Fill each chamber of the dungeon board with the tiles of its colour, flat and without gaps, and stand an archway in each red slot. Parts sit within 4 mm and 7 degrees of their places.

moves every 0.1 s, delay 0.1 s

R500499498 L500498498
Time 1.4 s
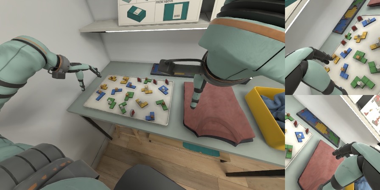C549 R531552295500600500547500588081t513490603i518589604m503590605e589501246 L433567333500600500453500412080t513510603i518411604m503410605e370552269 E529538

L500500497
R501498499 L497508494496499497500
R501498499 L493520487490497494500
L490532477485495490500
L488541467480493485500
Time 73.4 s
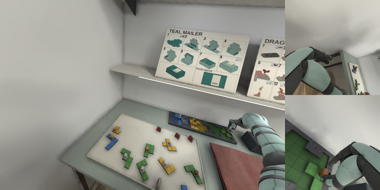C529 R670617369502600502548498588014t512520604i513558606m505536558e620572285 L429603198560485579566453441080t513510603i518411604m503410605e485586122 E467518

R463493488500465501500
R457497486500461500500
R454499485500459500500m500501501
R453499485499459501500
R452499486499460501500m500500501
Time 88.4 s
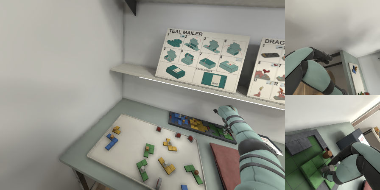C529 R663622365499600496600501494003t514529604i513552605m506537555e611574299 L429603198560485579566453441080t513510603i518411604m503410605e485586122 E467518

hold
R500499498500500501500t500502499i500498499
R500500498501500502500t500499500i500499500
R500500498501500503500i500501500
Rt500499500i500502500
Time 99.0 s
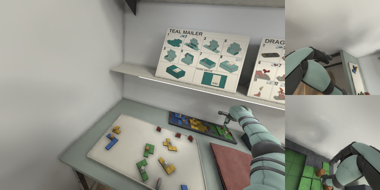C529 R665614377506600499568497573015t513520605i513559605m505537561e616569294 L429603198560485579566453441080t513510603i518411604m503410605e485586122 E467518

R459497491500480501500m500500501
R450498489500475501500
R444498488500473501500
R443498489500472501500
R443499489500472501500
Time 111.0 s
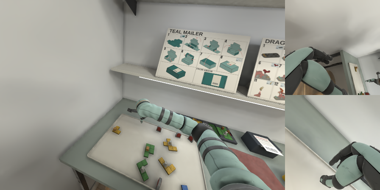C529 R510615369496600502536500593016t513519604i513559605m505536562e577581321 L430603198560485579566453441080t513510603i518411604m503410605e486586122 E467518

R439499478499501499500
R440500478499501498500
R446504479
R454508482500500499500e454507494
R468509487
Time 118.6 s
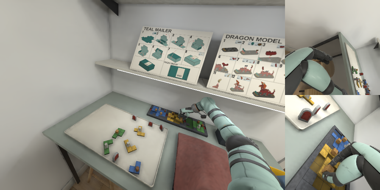C529 R590618386497600503409496542005t513527604i513551605m505538553e603577306 L429603198560485579566453441080t513510603i518411604m503410605e485586122 E467518

R503500499500498498500
hold
R499498499
hold
hold
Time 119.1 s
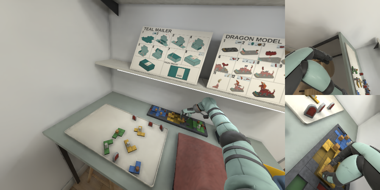C529 R592620387498600503408497538005t513527604i513551605m505538553e600576309 L430603198560485579566453441080t513510603i518411604m503410605e486586122 E467518

R498499499500500502500
R498500498499500503500
R499501498499500502500
R500501498
R500501499
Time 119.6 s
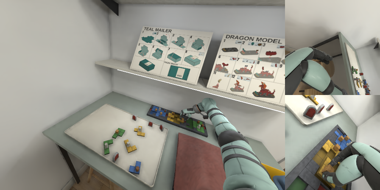C529 R592621387495600502408495538005t513527604i513551605m505538553e599577310 L430603198560485579566453441080t513510603i518411604m503410605e486586122 E467518

R500501499
R500500499501500498500
R500500499502500497500
R500499498
R500499498
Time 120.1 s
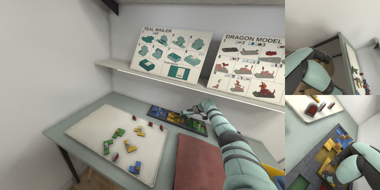C529 R592622387497600503408497538005t513527604i513551605m505538553e600577309 L430603198560485579566453441080t513510603i518411604m503410605e486586122 E467518

hold
hold
hold
R500500498t501505499i501495499
R500501498t501500500i500499500
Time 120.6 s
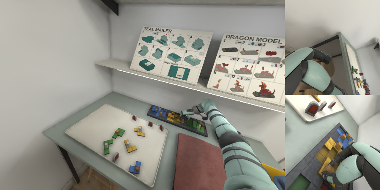C529 R592623387498600503408497538005t513527604i513551605m505538553e600578309 L430603198560485579566453441080t513510603i518411604m503410605e486586122 E467518

Rt500499500i500501500
Rt500498500i500501500
Rt500498500i500502500
Rt500497500i500503500
R500496499t500497500i500504500
R500493499i500504500m500499503
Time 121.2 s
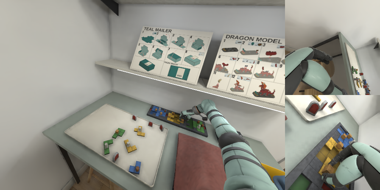C529 R592623387498600503408497538010t513523604i513554605m505538553e600578309 L430603198560485579566453441080t513510603i518411604m503410605e486586122 E467518

R500489499t500498500m500499506
R499484498500501499500i500502500m500499506
R495479497500503499500m500500505
R488477495500506500500m500500504
R477483491500513500500m500500502
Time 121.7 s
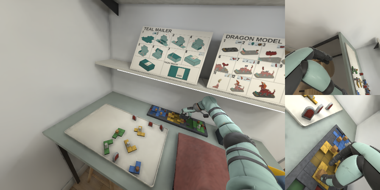C529 R591616386499600503409498542014t513521604i513558605m506536560e602576307 L430603198560485579566453441080t513510603i518411604m503410605e486586122 E467518

R465492487500519500500m500500502
R455496484500524501500
R449498482500527501500
R446498481500528501500
R445498481499529501500
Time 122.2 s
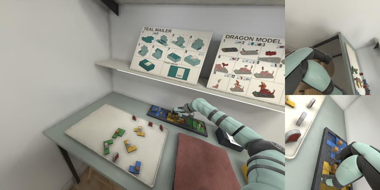C529 R568613379502600502434499575014t513521604i513558605m506536562e614570296 L429603198560485579566453441080t513510603i518411604m503410605e485586122 E467518

R445499481499529501500e492481513
R446499481500529502500e484501520
R447498482500529502500e476517526
R448498482500530502500e465528532
R447498482499530501500e455532535
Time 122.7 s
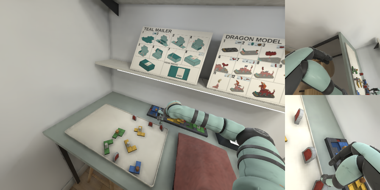C529 R539614369501600501484500599014t513521604i513558605m506536562e608565304 L430603198560485579566453441080t513510603i518411604m503410605e486586122 E467518

R447498482499529501500
R452502484500526501500
R460508486501522500500
R473509490501516500500
R484507494501509500500
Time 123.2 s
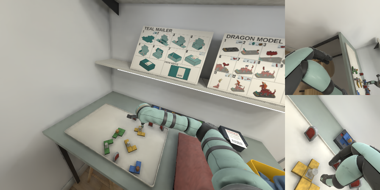C529 R515616360500600500529500596014t513521604i513558605m506536562e581579321 L430603198560485579565453441080t513510603i518411604m503410605e486586122 E467518

R493503497500504500500
hold
hold
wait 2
R501499499
R502499499
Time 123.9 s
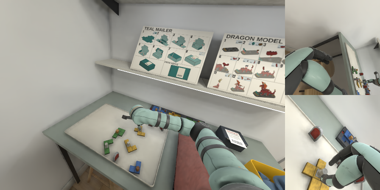C529 R510618359501600500537500593014t513521604i513558605m506536562e575581322 L430603198560485579565453441080t513510603i518411604m503410605e486586122 E467518

hold
hold
hold
R500505500t500504501i500495500
R500512500500501501500
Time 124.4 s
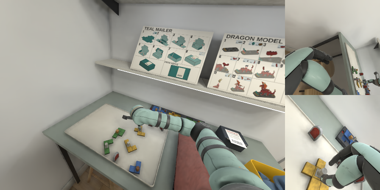C529 R511619359500600500537500593014t513521604i513558605m506536562e575581322 L430603198560485579565453441080t513510603i518411604m503410605e486586122 E467518

R500512499t500504500i500495500
R500509499500500500500t499506500i500494500
R500504499t499506500i500494500
Rt500505500i501494500
Rt501503499i501496499
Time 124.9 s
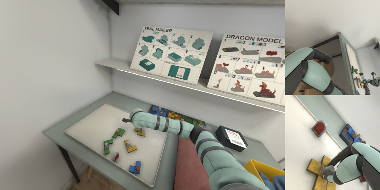C529 R511624359500600500538500593004t512527605i513551606m506536562e575584321 L430603198560485578565453441080t513510603i518411604m503410605e486586122 E467518

Rt501506498i501493498m500500498
Rm500500497
Rt501509498i501492498
R500492499t500508498m500500497
R501484500
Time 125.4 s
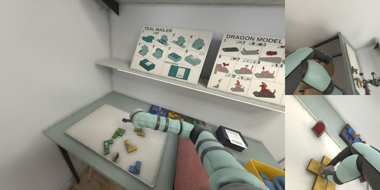C529 R511624359500600500538500593003t513528605i513550606m506536560e575584321 L430603198560485579565453441080t513510603i518411604m503410605e486586122 E467518

R506474502
R513467504500501500500m500500498
R525470510500503500500
R538478516500504500500e527486492
R548488521499505500500
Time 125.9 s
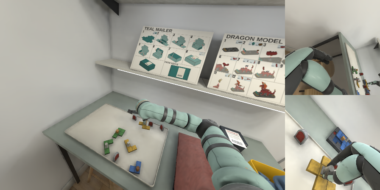C529 R519610363500600500541500591003t512528605i513550606m506537557e580575322 L430603198560485578565453441080t513510603i518411604m503410605e486586122 E467518

R555495525499506500500
R557498526500506500500
R557498525500506500500
R557498525500506500500
R556498525501506499500
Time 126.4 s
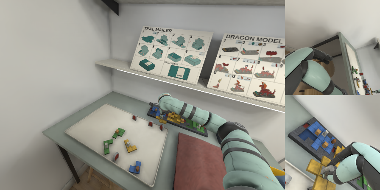C529 R549609377499600498550502586003t512528605i513550606m506537557e597568313 L430603198560485578566453441080t513510603i518411604m503410605e486586122 E467518

R555498525501506499500e513494490
R553499524500506500500e509498492
R545503519500505500500
R534508514500504500500
R519517508
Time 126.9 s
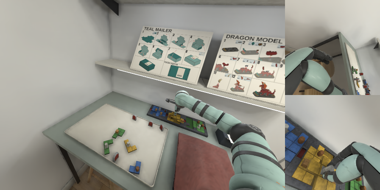C529 R577610390498600498559503581003t512528605i513550606m506537557e604564308 L430603198560485578566453441080t513510603i518411604m503410605e486586122 E467518

R508521503501501499500
R502518500
R500511498
R499504498t502508498m500501499
hold
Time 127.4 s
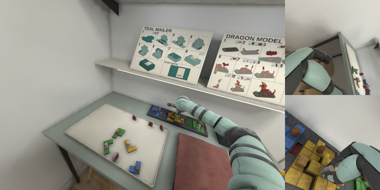C529 R581619392499600498560502580003t512528605i513550606m506537557e604569308 L430603198560485579566453441080t513510603i518411604m503410605e486586122 E467518

hold
hold
hold
R499497499
R499497498
R499497498
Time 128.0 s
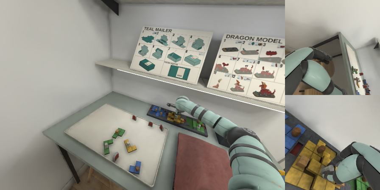C529 R581619392499600498560502580003t513528605i513550606m506538556e603570308 L430603198560485579566453441080t513510603i518411604m503410605e486586122 E467518

hold
hold
hold
R500498498504497499500
R500499497507495498500
R499500497505496499500
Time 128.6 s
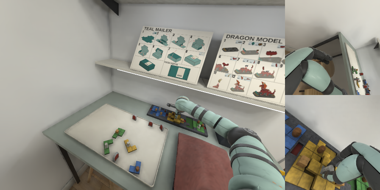C529 R581619392500600501559500581003t513528605i513550606m506538556e605569307 L430603198560485579566453441080t513510603i518411604m503410605e486586122 E467518

R499501498
R500502499
R500502499t500507498
R500500498498500499500
R500500498497500499500
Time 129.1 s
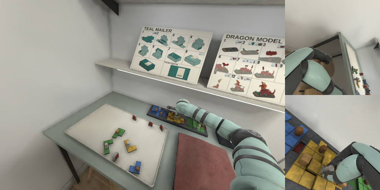C529 R581621392500600505556496583003t513528605i513550606m506538556e606569306 L430603198560485579566453441080t513510603i518411604m503410605e486586122 E467518

R499500499498500499500
R499499500
hold
hold
R500499499t500506498i501494498
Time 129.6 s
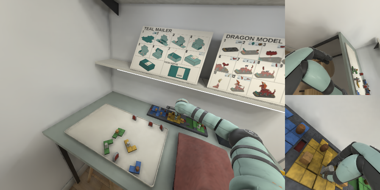C529 R581622392502600502556498583003t513528605i513550606m506538556e605570306 L430603198560485579566453441080t513510603i518411604m503410605e486586122 E467518

R500501499t500502499i500498499
Rt500499500i500501500
Rt500499500i500501500
R500497499t500498500i500502500
R500495499t500498500i500502500
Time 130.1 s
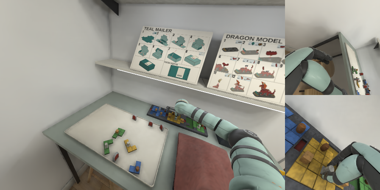C529 R581623392502600502556498583006t513526605i513551606m506538556e605571307 L430603198560485579566453441080t513510603i518411604m503410605e486586122 E467518

R500489499t500495500i499506500m500500501
R499484499t500492500i500509500m500499503
R497479496500497500500t500494499i500507499m500499504
R494477491500492500500m500499504
R488484484500484500500t500499500m500500504
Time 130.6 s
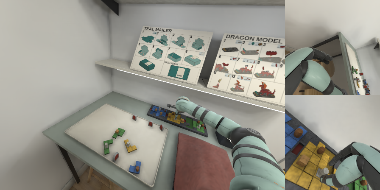C529 R580617391502600502554497584016t513519605i513559606m506537558e606567306 L430603198560485579566453441080t513510603i518411604m503410605e486586122 E467518

R482492477500477501500
R478496471500470501500t500501500
R474498467499466500500t500501500e514474479
R471499466499464500500e513488480
R472499466499464501500e514503480
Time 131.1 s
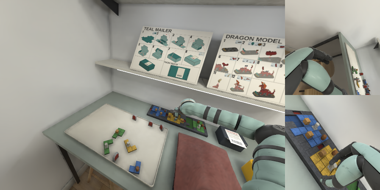C529 R570613379501600502510498599017t513518604i513560605m506537562e614554298 L430603198560485578566453441080t513510603i518411604m503410605e486586122 E467518

R473499466499464501500e513511481
R474498466500464501500e510512484
R473498466500463500500e508513487
R473498466499463500500
R473498466499464500500
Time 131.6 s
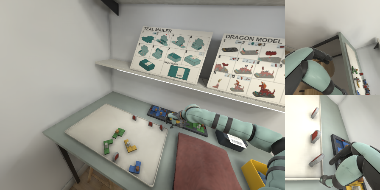C529 R555613360500600502444498583017t513519605i513560605m506537562e620558289 L430603198560485579566453441080t513510603i518411604m503410605e486586122 E467518

R473498466499464501500
R472498466499464501500
R472498466499463500500
R473499466499463500500
R473499466500464500500
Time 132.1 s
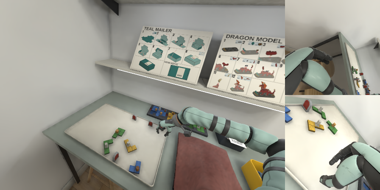C529 R540613341499600501404499528017t513519605i513560605m506537562e618561291 L430603198560485579566453441080t513510603i518411604m503410605e486586122 E467518

R472498466500464500500
R472498465499463500500e480515524
R472498466499463500500
R472498466499464500500
R472499466500464500500
